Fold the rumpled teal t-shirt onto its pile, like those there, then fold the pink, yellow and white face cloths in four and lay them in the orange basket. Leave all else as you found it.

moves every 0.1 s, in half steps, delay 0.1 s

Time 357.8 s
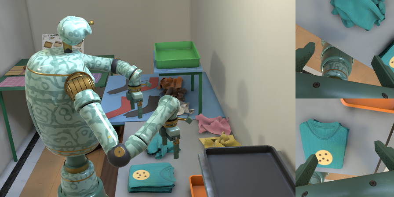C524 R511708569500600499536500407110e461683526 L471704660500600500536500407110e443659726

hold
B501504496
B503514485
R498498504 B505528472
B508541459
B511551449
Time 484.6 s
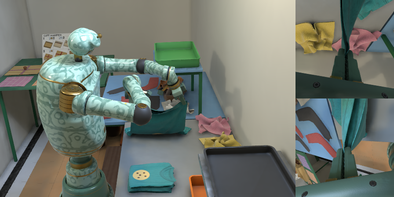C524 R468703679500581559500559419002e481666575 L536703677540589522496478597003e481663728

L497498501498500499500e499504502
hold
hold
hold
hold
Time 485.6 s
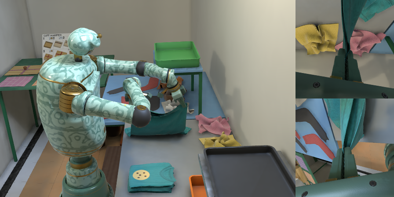C524 R468704677500581558500558419002e481666574 L536704676540589521496479598003e481664727

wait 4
R498516474496500500500 L501518473494500499500
R497534448494500499500 L501536448488502498500
R496544436496500500500 L499544436486504497500
R494546440495500502500 L500544438486504497500
R495548443493500501500 L499546440486504497500
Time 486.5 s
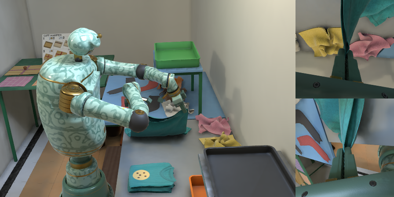C524 R468710669500583556500556417002e477669566 L537711667541590514497486599003e481669723

R497550446491500500500 L499548443486504497500
R497552446 L499550443486504497500
R498554444494500499500 L499552443486504497500
R498560444491500500500 L498556444487504495500
R499562447491500500500 L499560447489504496500
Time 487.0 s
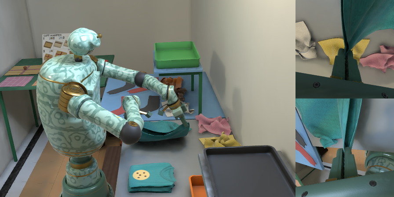C524 R467724654500586551500551414002e469675553 L537724652543590502499498600003e479678714

R500564450491502500500 L500564450491502495500
R499568452491502500500 L500566450491502495500
R500566454491500500500 L498564453491502495500
R501558457491500500500 L498558458491502495500
R500552462491500500500 L500550463493502496500
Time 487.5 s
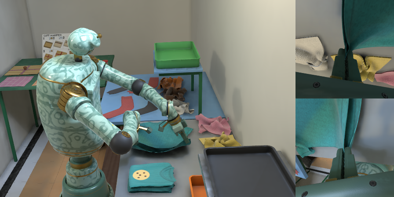C524 R467742640500590544500544410002e461681545 L537741639546589494501506600003e475685703

R500546466491500500500 L499544465494502499500
R500542470491500500500 L499540468494502499500
R500538470493500501500 L499538472
R498534474493500501500 L500532475496502500500
R499528477491500500500 L498526478494502499500
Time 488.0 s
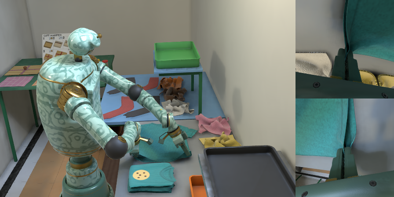C524 R467754631499593538500538407002e456684542 L537754630547588489503511599003e471689693

R500516487 L498514487
hold
hold
L500500500
hold
hold
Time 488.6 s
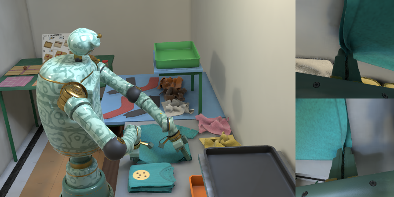C524 R467758628499594534500534406002e455685541 L537758626547587486503514599003e469689689

hold
R498498495500500500514 L500500496500500500513
R500498488500500500531 L500498488500500500530
R498498487 L500496487
R499494490501500498505 L499492490500500500505
R499474493497494496500 L496476495499496502500
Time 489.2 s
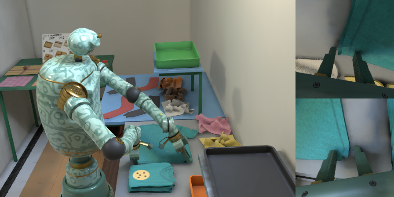C524 R467758626499594534500534406039e454684540 L537757624547587486503514599039e468689686

R498452495491486495505 L491456495495492504506
R499438497489482494500 L487442495494490506500
R498438499489482494500 L483436498493488508500
R498456499491478495500 L480442507495482509500
R497476501494474494500 L476454519496476511500
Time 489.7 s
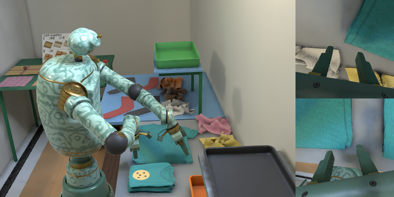C524 R467745625500596528515527405044e457677539 L534744624544589486494518598044e471687691

R499486502494472494500 L473464533496472511500
R499488502494472494503 L468466546496470511503e511500547
R499488502494472494500 L459466562495470513500
R497488501496474495500 L456466572495470513500
R499490502494474494500 L454470580495470513500
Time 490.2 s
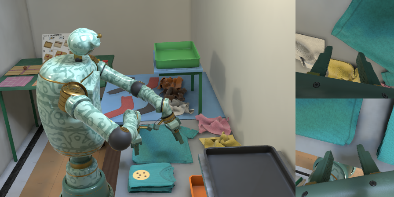C524 R467741625499597523540521411047e461674541 L525734635538592493468521592047e474687702

R499492502494472494500 L451474585497470514500
R501494503494472494500 L450478591497470514500
R498494504495474493503 L448480595497470514500
R498496504495474493500 L447482592497470514500
R499496502494474494500 L448486588498470512503
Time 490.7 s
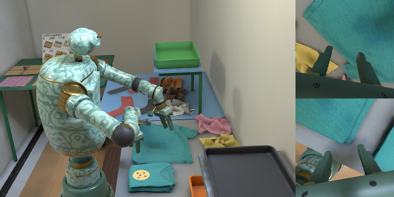C524 R467739625499598518562515423050e464672544 L512727659529596497442520579047e473688724

R501496503494472494500 L448490583498470512500
R501498503494472494500 L448496579495470513500
R498500504495472497500 L447500571495470513500
R498500504495470497500 L448502565498468512500
R499498502495470497500 L449502564498468512500
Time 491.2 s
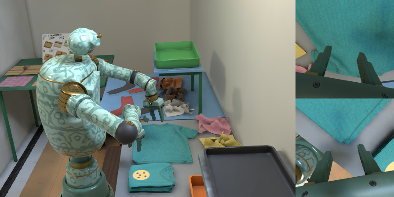C524 R467739626499599513581508441050e467671547 L499725679520598500421516560050e468685745

R499498502495470497500 L448504563498468512500
R498500504493468496500 L446508562498468512500
R500500504493468496500 L444510561497468510500
R500500504494470499500 L442512560497468510500e451496557
R498498504494470499500 L443512558496468511500
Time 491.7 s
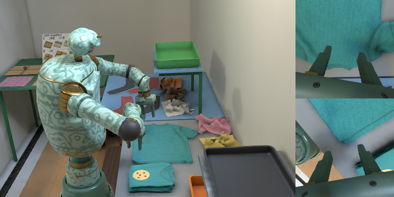C524 R467739627499600507594503467050e470670551 L485726696512599501406510534050e459681761

R498498504493470496500 L443516558498468512500
R499500506493470496500 L442520557498468512500
R499500506494470499500 L442522557497470510500
R500500504494472499500 L444522552497472510500
R499498502496482498500 L465514531499482506500
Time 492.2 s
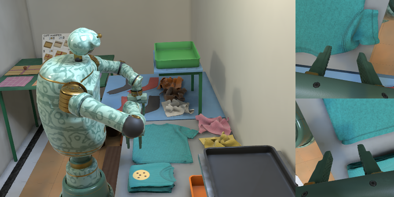C524 R467739628499600501600501495050e473669556 L469731711502600500400502506050e443678776

hold
hold
L500498500500500500500
R500500500
hold
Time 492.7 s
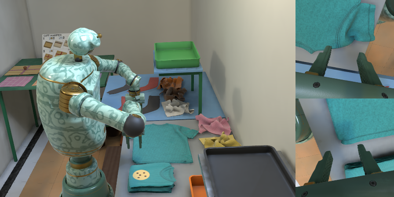C524 R467739628500600500600500500050e474668558 L467732713500600500400500500050e438677779

hold
hold
L501500498
hold
L501500498
hold
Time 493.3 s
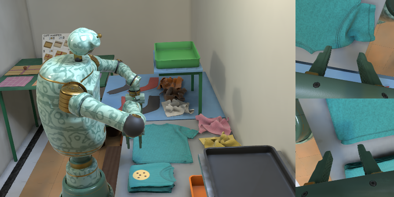C524 R467739628500600500600500500050e474668558 L467732713500600500400500500050e438677779

hold
hold
R494516511499500497494 L464526487500500500497
R489534521500500496489 L431552476500500500494
R487542525501500494500 L423560474
R489538521499500493494 L433556477
